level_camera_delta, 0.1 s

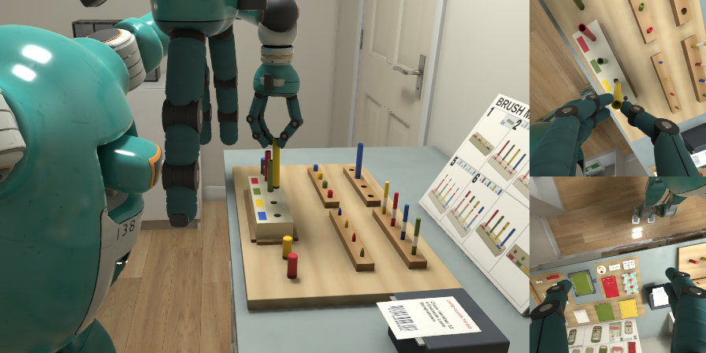R -44 120 336, 0 100 0, 4 0 100, 126, tips 0 -75 146, 12 74 147, -12 74 147. L 25 290 918, 1 100 0, 91 -1 -42, 10, tips 0 11 146, 12 -14 147, -12 -18 147. Base. Camera 493, 1 37 93, 100 -1 0

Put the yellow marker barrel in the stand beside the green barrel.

R500500500 L496513498500500501497t500498499i500503499m500500500 B500500500
